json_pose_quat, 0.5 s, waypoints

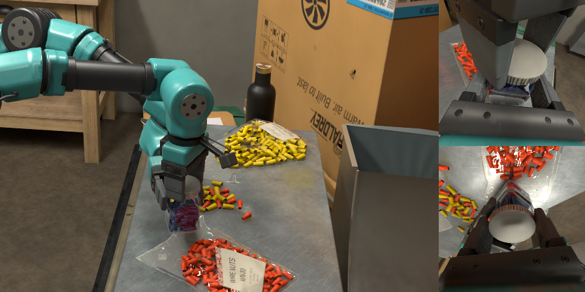R 756 -195 141, 0 0 -100, -46 -89 0, 66. L 750 -181 100, 26 -94 -21, -96 -26 -1, 63. Camera 764 -1351 893, 4 87 -50, 100 -2 5
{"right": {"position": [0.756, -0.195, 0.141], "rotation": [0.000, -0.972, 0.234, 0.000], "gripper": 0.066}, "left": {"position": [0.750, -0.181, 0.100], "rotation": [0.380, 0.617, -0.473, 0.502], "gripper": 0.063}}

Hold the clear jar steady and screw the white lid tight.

{"right": {"position": [0.755, -0.195, 0.148], "rotation": [0.000, -0.968, 0.251, 0.000], "gripper": 0.081}, "left": {"position": [0.751, -0.181, 0.101], "rotation": [0.373, 0.624, -0.464, 0.507], "gripper": 0.054}}
